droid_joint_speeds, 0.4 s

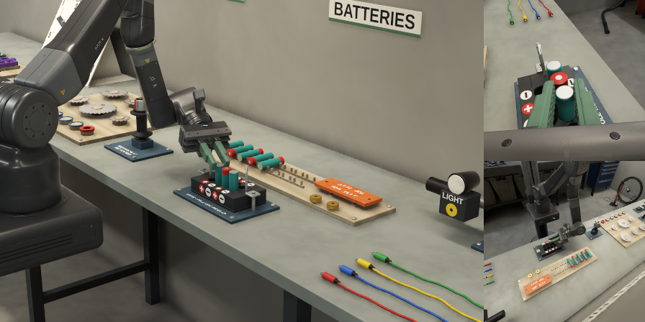R joints -16 60 101 -55 81 -17, 469 -111 89, -25 -91 -34, -97 26 0, 20. Torso joints 503. Camera -532 -1463 693, 58 74 -34, 79 -62 1

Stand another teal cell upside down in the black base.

[0.00, 0.01, 0.00, 0.00, 0.00, 0.01, 0.68, 0.000]
